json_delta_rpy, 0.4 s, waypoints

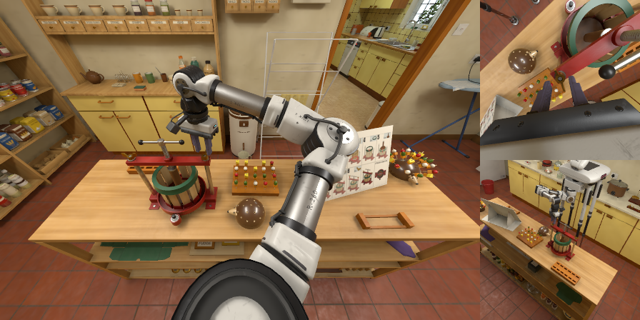R 680 127 304, 0 0 -100, 37 93 0, 34. Base. Head 0 44. Camera 252 0 667, 72 0 -69, 0 -100 0

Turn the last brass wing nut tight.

{"arm": {"position": {"x": 0.0, "y": -0.9, "z": -6.7}, "rotation": {"roll": 0.0, "pitch": 0.0, "yaw": -10.8}}}
